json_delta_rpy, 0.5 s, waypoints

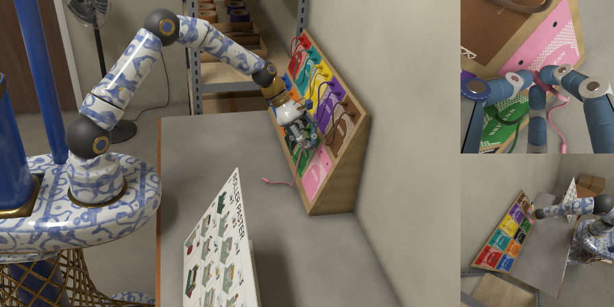R 700 91 189, 50 -39 -77, -87 -26 -43, 8, tips 0 -14 146, 14 3 147, -7 4 146. Base. Camera 327 -1026 963, 10 81 -57, 99 -12 -1

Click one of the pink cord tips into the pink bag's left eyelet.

{"arm": {"position": {"x": 0.3, "y": -0.1, "z": 0.2}, "grip": 0.00, "thumb": {"thumb_x": 0.0, "thumb_y": 0.1, "thumb_z": 0.0}, "index": {"index_x": -13.9, "index_y": -0.9, "index_z": -5.6}, "middle": {"middle_x": 13.8, "middle_y": -0.9, "middle_z": -7.1}}, "base": {"forward": 0.0, "left": -0.1, "turn_left": 0.0}}
